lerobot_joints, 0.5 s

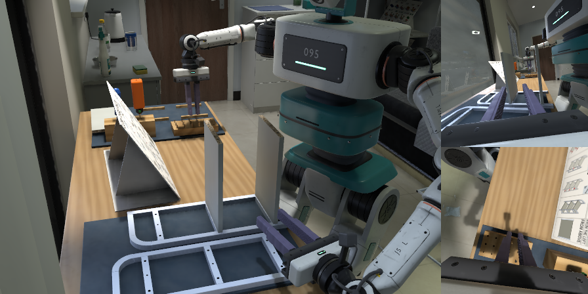R joints 95 136 -101 117 -87 84 -91, 135 -544 114, 6 16 -99, 95 -31 1, 18. L joints 69 46 -114 57 12 90 49, 448 172 146, -17 -99 4, -99 17 0, 45. Torso joints 357. Base. Camera 1010 672 675, -58 -70 -43, -77 64 0
{"right_j1.pos": 94.8, "right_j2.pos": 135.8, "right_j3.pos": -101.3, "right_j4.pos": 116.7, "right_j5.pos": -86.9, "right_j6.pos": 84.2, "right_j7.pos": -91.3, "right_grip.pos": 14, "left_j1.pos": 68.8, "left_j2.pos": 45.7, "left_j3.pos": -113.8, "left_j4.pos": 56.9, "left_j5.pos": 11.8, "left_j6.pos": 90.3, "left_j7.pos": 49.3, "left_grip.pos": 35, "t1.pos": 356.5, "forward.pos": 0.0, "left.pos": 0.0, "turn_left.pos": 0.0}

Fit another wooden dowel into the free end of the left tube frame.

{"right_j1.pos": 92.0, "right_j2.pos": 141.2, "right_j3.pos": -104.2, "right_j4.pos": 121.9, "right_j5.pos": -98.3, "right_j6.pos": 79.8, "right_j7.pos": -83.1, "right_grip.pos": 14, "left_j1.pos": 68.5, "left_j2.pos": 45.3, "left_j3.pos": -113.8, "left_j4.pos": 56.2, "left_j5.pos": 11.9, "left_j6.pos": 90.5, "left_j7.pos": 49.1, "left_grip.pos": 35, "t1.pos": 359.1, "forward.pos": 0.0, "left.pos": 0.0, "turn_left.pos": 0.0}
